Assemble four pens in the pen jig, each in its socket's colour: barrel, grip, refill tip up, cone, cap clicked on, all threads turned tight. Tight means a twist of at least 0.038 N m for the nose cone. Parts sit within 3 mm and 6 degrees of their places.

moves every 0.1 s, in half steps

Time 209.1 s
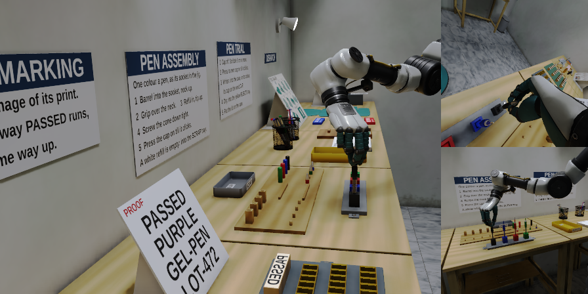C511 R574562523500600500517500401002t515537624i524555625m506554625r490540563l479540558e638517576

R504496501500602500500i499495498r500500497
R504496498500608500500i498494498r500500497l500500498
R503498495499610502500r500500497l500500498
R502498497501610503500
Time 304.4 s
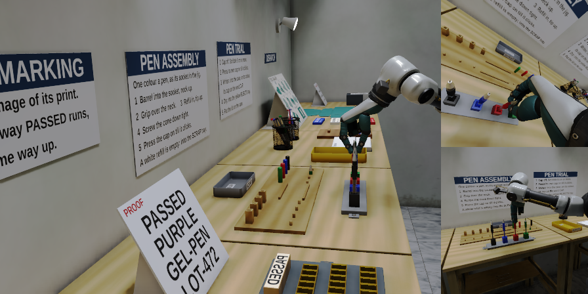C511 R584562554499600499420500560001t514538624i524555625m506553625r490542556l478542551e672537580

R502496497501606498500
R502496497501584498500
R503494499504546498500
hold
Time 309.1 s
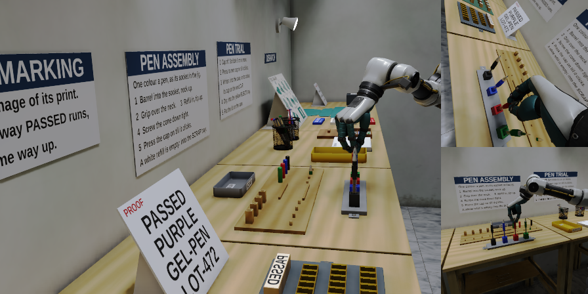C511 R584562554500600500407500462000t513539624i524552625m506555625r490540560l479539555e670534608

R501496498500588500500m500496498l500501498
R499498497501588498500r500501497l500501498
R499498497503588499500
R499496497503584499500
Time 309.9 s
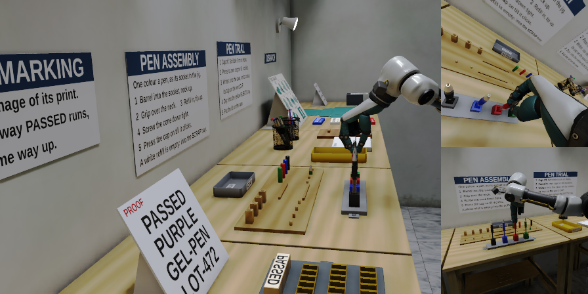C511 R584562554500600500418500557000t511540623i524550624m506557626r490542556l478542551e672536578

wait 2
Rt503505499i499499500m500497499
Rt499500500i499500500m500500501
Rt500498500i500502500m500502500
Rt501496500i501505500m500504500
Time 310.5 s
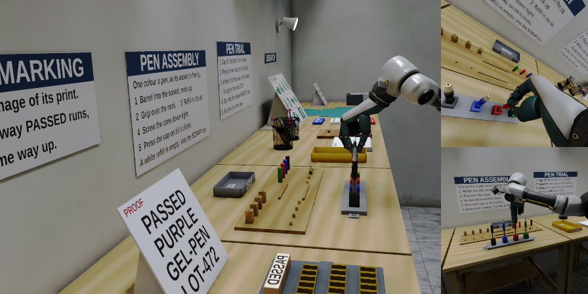C511 R584562554500600500418500557001t509538624i523550625m506558626r490543556l478542551e672536578

Rt503492500i502512501m500507499r500499502l500499502
Rt504492500i502514500m500507499r500498506l500499504
Rt503495500i500512500m500503499r500499505l500499503
Rt502498501i499504500m500499500r500499503l501498503
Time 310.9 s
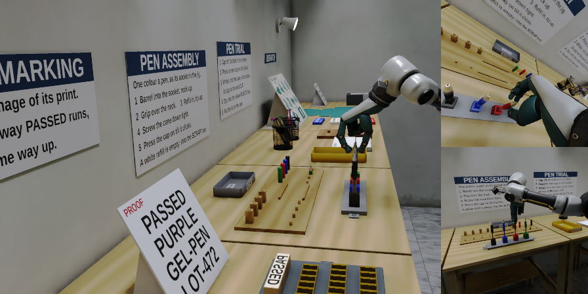C511 R584562554500600500418500557019t513530624i525564625m506565625r490541561l478540555e672536578

R503486499t501500501i499500501r500500502l501498503
R503464499t501500501r500500502
R497444508500496500500r500500502
R489436527500486500500r500500502l500500502
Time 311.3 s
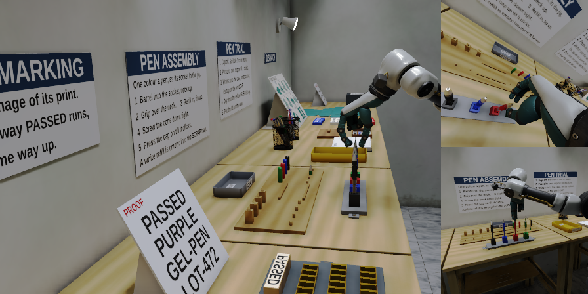C511 R583556555500600500417500556019t514530625i524564625m506563625r490541563l479538557e670536578

R481450550500476500500r500500502
R475476570500468500500r500500502
R471496579500462500500r500500502l500501501
R472502582499460502500
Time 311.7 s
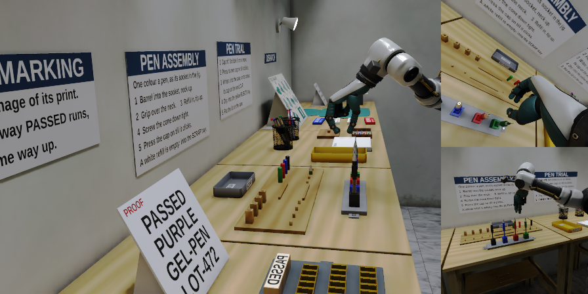C511 R579550566500600500409500541018t514530625i524564625m506563625r490540565l478539559e663533599

R473504576501458503500
R478508565501458503500
R483514551499460502500
R486522539499460502500
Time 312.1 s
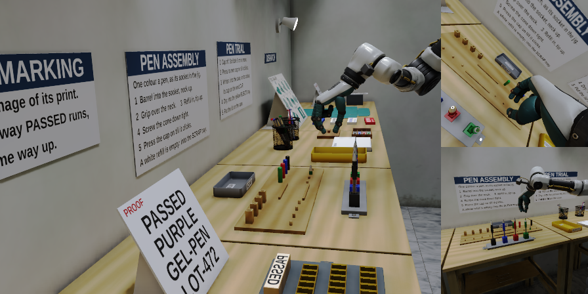C511 R573552581498600500401498512018t514530625i524564625m506563625r490540566l478539560e659519631

R488526533499460502500
R488530528500460500500
R488530528500460500500
R489530527499460502500
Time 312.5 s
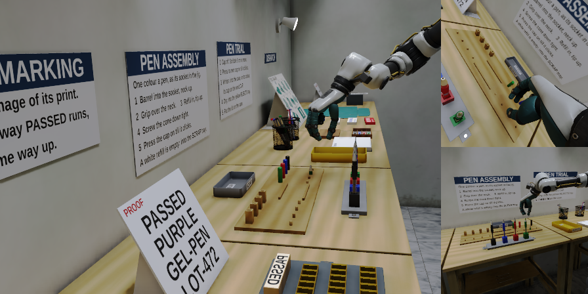C511 R570559588498600499402498479018t515530625i524564625m506563625r490540566l478539560e657504646

R489530527499460502500
R489530527499460502500
R489528527499460502500
R489528527501460503500
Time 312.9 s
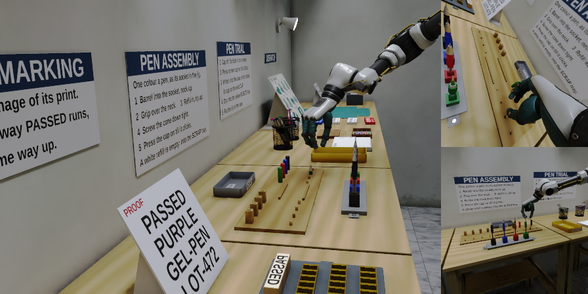C511 R567565594498600498411498455018t514530625i524564625m506563625r490540566l478539560e654497650

R490530529501460503500
R490530529499460502500
R489530527500460500500
R491530525502460501500
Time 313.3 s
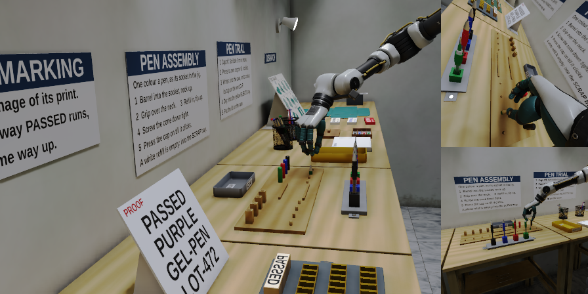C511 R565572600497600497427496432018t514530625i524564625m506563625r490540566l478539560e651497648

R494528516501468503500
R498526506499482502500
R502518501
R504508498
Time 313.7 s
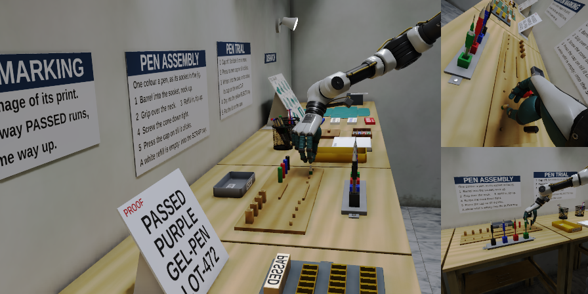C511 R563579603497600496440495420018t514530625i524564625m506563625r490540566l478539560e650501643

hold
hold
hold
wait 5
R504496498
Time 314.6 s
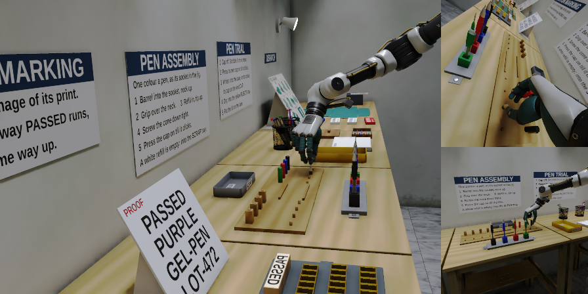C511 R563579603497600497440496420018t514530625i524564625m506563625r490540566l478539560e650502643

hold
hold
hold
R501512498
R502530497
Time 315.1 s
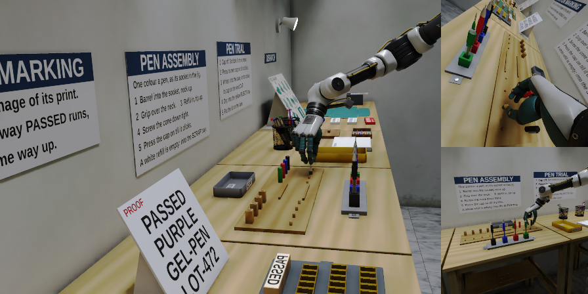C511 R563580603497600497440496420018t514530625i524564625m506563625r490540566l478539560e650502642

R505540496
R502534497
R502520497
hold
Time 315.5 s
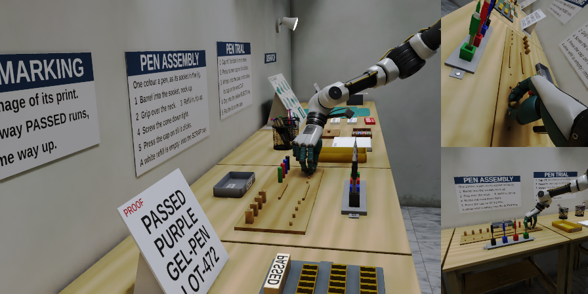C511 R564588603497600497440496420018t514530625i524564625m506563625r490540566l478539560e650508637

R503498499
hold
hold
Rt500506500i500495500m500495500
hold
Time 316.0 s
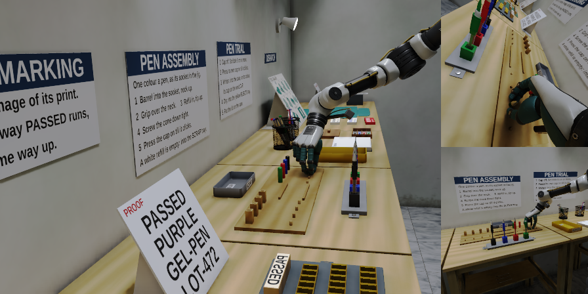C511 R564588603497600497440496420018t515530625i524564626m506563625r490540566l478539560e650508637

Rt500506500i500494500m500495500
Rt500506500i500494500m500495500
Rt500506500i500494500m500495500
Rt500503500i499494500m500499500
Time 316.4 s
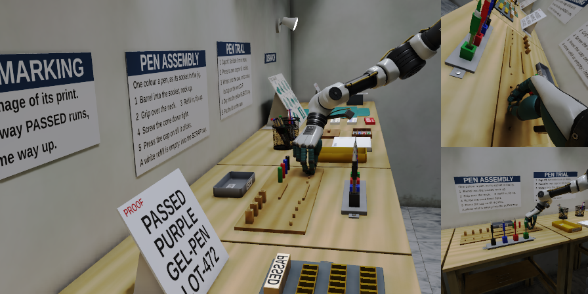C511 R564588603497600497440496420005t515537625i524556626m506557626r490540566l478539560e650508637

Rt500505498i499498499m500498499
Rt501509496i499497498m500496497r500500498l501500499
Rt501513496i499496498m499494497r500500497l501500497
Rt501510497i499496499
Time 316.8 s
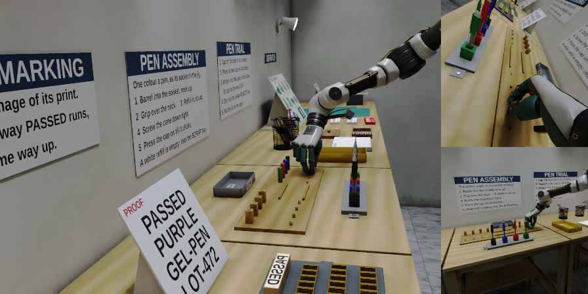C511 R564588603497600497440496420002t515539624i524554625m506557625r490541565l479539558e650508637

R502490497r500500497l501500497
R502480497t500508497i499496498r500500497
R501472498l500500498
R501468498r500500497l500500498
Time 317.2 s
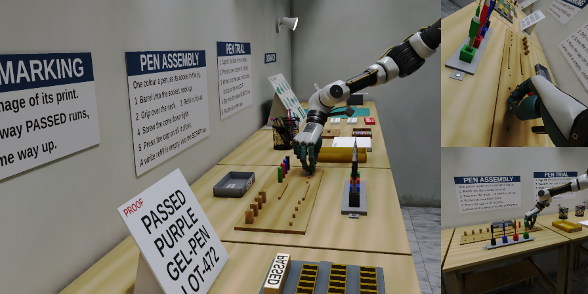C511 R564585603497600497440496420001t515539624i524554625m506556625r490540561l479539555e650506639

R501474498
Ri499497499r500501497l500501498
hold
hold
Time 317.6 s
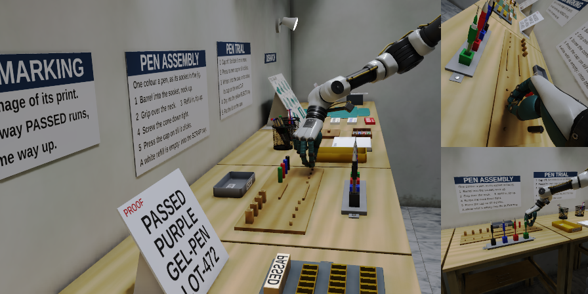C511 R564582603497600497440496420001t515539624i524554625m506556625r490541558l479540553e650504641

R507486493500490500500r499501499l500501499
R512474486500482500500
R516460479499472502500
R518452476499464502500t499508497r500501499
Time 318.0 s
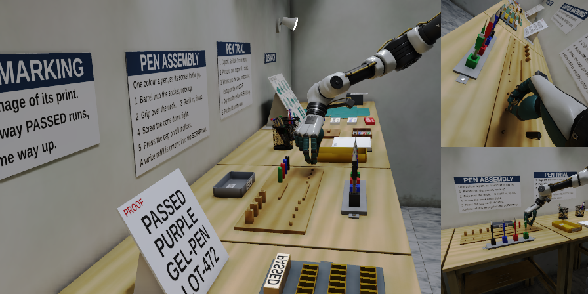C511 R565579601497600496447495415001t515539624i524554625m506556625r490542557l478541552e649501643

R519448474499460502500
R519448474499460502500
R519450474501460503500t499509497r500501499l500500499
R519450474501460503500t500510497i499496499m500494498
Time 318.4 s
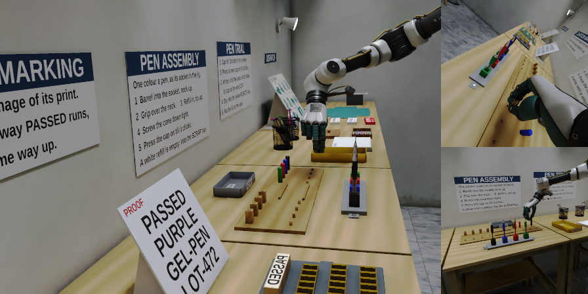C511 R569569596496600495476494403001t515539624i524554625m506556625r490543557l478541552e646494645

R519450474499460502500t499508498i499497499m500495498
R519450474499460502500m500494498
R519450474500460500500
R520448473500460500500
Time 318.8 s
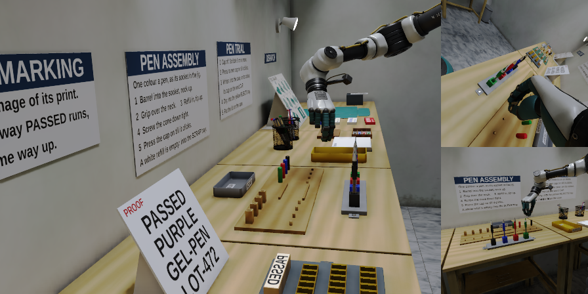C511 R573559591497600494505494400001t514539625i524554625m506556626r490543556l478541551e642490644

R522450471499462502500
R523452469499460502500
R530462462499460502500
R538472451499460502500
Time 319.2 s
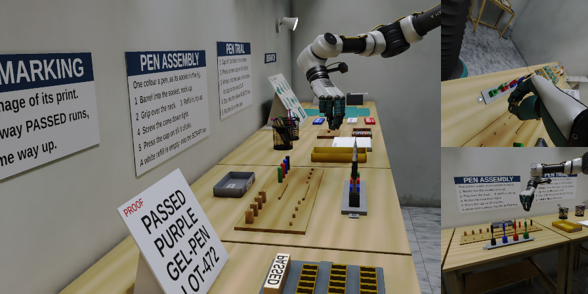C511 R578550585497600492533493406001t514539625i524554625m506556626r490543556l478541551e640491641

R545484439501462503500
R551494431501464503500
R543506442500472500500
R529512464500484500500
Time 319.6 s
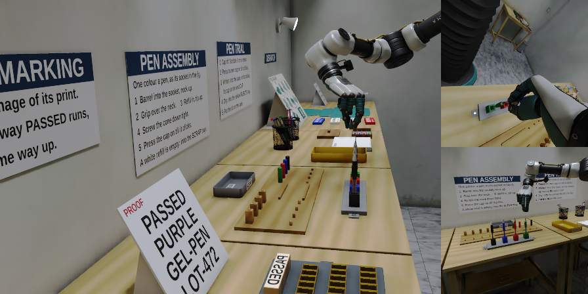C511 R587549573498600491556494417001t514539625i524554625m506556626r490543556l478541551e640500635

R514508483500492500500
hold
hold
hold
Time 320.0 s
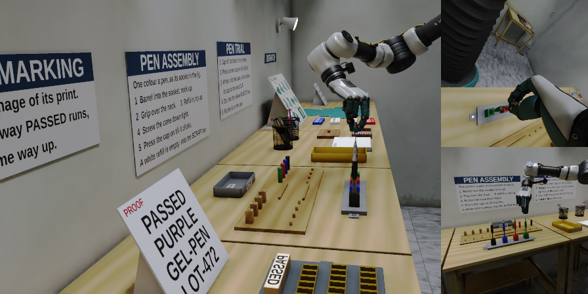C511 R589550571498600491559494419001t514539625i524554625m506556626r490543556l478541551e641503632

hold
hold
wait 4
R501512498498500503500
R501526498497500508500
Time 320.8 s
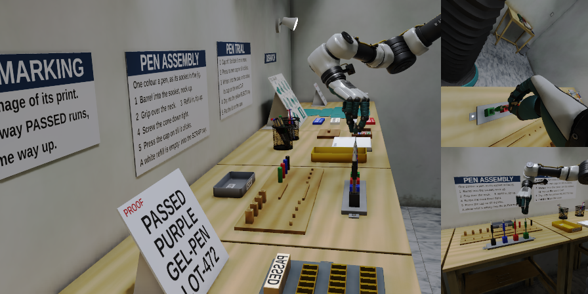C511 R588552570497599490558494419001t514539625i524554625m506556626r490543556l478541551e641503633

R504540498
R504542498
R502536497
R501522498
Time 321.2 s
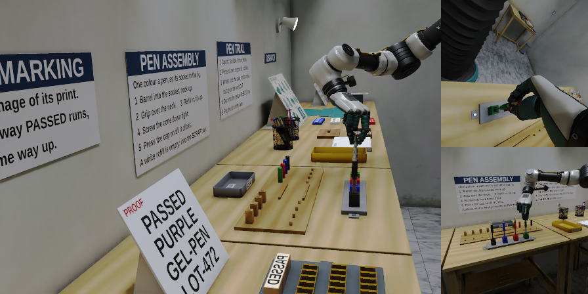C511 R589560570495599490559495419001t514539625i524554625m506556626r490543556l478541551e643508630

R501508498i500498499m500494496
R503500499
R503498499
hold
hold
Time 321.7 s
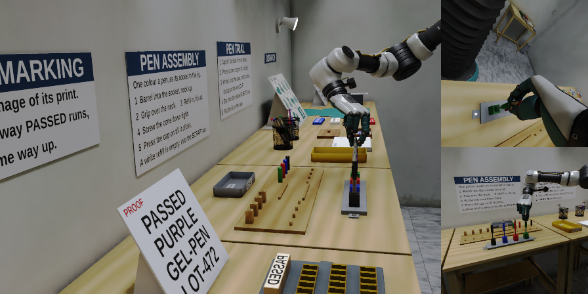C511 R589561571495599490559495419001t514539625i524554625m506556625r490543556l478541551e644508630

R501498496504528498500
R501498496508556496500
R502498497507576493500t500510496m500493497
R502498497504586493500t501512496i499497499m500492497
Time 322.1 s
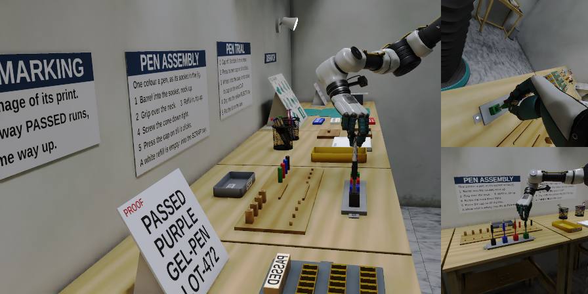C511 R588561570495600496529497404001t514539624i524554625m506556625r490543556l478541551e647504638

R502498497504586493500
R502498494503582492500
R502498494502580494500
R501498496501578496500
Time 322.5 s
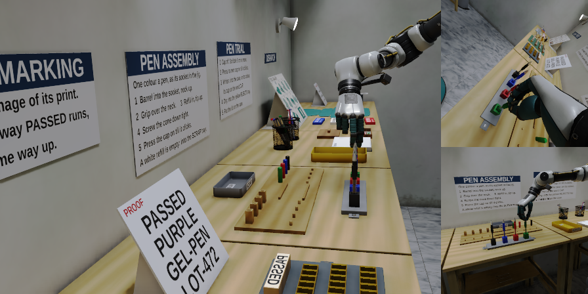C511 R589561570499600500478500403000t514540624i524554625m506556625r490543556l478541551e652499647

R501498496500576500500
R502498497500578500500t502512496i498495498m500494497
R502498497500590500500
R501498498500598500500
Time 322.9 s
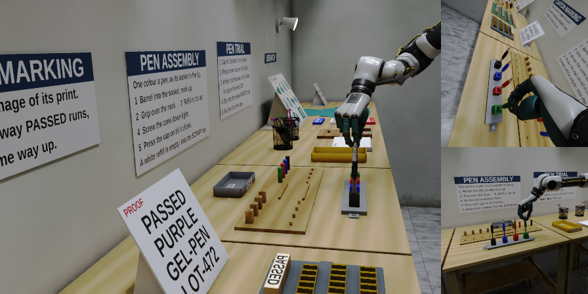C511 R589561570500600500424500435001t514540624i524554625m506557625r490543556l478541551e662510644

R499498497500604500500
R499498497503606499500
R499500497503608499500
R501500496501608498500
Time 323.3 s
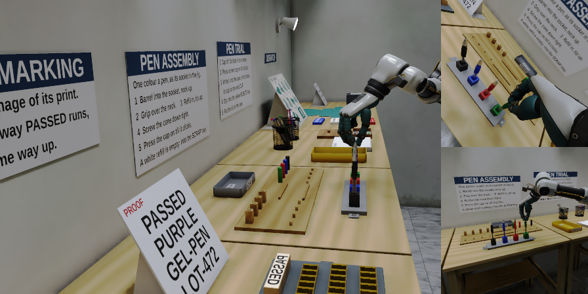C511 R588561570499600499400500503001t514540624i524554625m506557625r490543556l478541551e675532618

R502500497501608498500
R502500497501606498500
R502500497502602497500
R502498497502590497500
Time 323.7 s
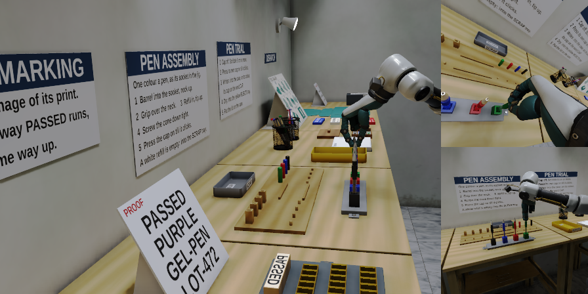C511 R588561570499600499429500570001t514540624i524554625m506557625r490543556l478541551e673537592

R502498497501554498500
Rt501508497i499497499m500495498
R503498499501504498500
hold
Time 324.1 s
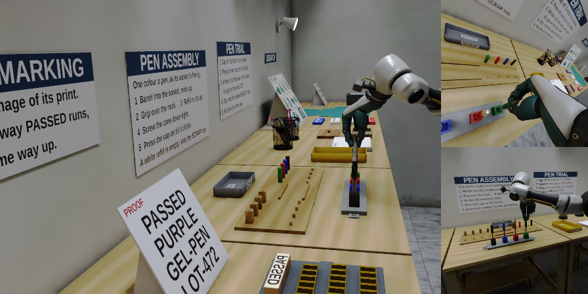C511 R588561570500600500448500585001t514539624i524554625m507557625r490543556l478541551e669536586

hold
R503496499500494500500
R503498499500470500500t500504499i500498500m500498500
R503498499500442500500t500499500i500501500m500501500
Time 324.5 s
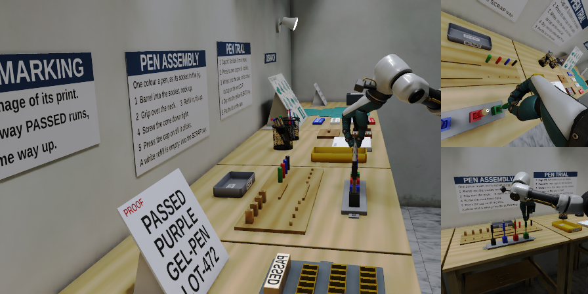C511 R588561570500600500441500581002t515539624i524555625m507557625r490543556l478541551e670536587

R503498499500414500500t500497500i500502500m500502500
R502498501499398502500t500496500i500504500m500505500
R502496501499390502500t500494500i500506500m500506500r500498502l500499501
R501496498499388502500t500495500i500506500r500497504l500499503
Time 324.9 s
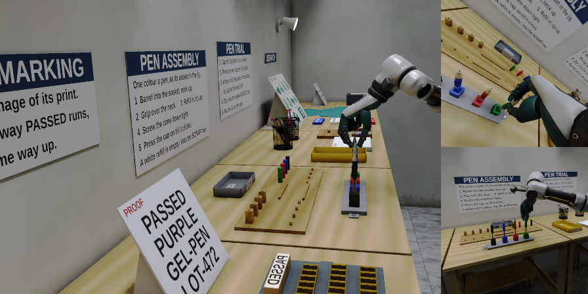C511 R588561570500600500404500527010t515534624i524558625m507561625r490543556l478541551e676536607

R502496497500386500500t500497500i500503500m500501500r500498507l501497504
R502496497498388499500l501499505
R503496495498394499500r500500504
R502496494498398499500r500500502
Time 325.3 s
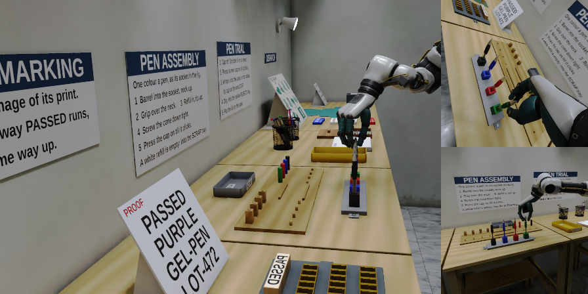C511 R589561570500600501413500451016t515531624i524562625m507562625r490541563l478539557e667518638

R501496496498408499500r500500502l500500502
R499496497498418499500r500500502
R498496499498424499500l500500502
R497496498498424499500
